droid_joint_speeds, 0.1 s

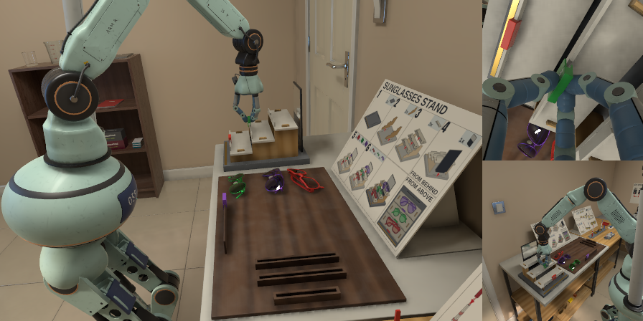R joints -30 30 97 -2 48 32, 426 263 135, -5 3 -100, 100 -2 -5, 3, tips 0 -12 145, 5 6 144, -4 7 143. Torso joints 276. Base. Camera 386 -872 473, 0 92 -40, 100 -3 -9

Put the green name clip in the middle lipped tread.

[-0.10, -0.02, 0.04, -0.28, -0.03, 0.38, 0.77, 0.000, 0.000, 0.000, 0.000, 0.000, 0.000, 0.000, 0.000, 0.000, 0.000, 0.000, 0.000, 0.00]
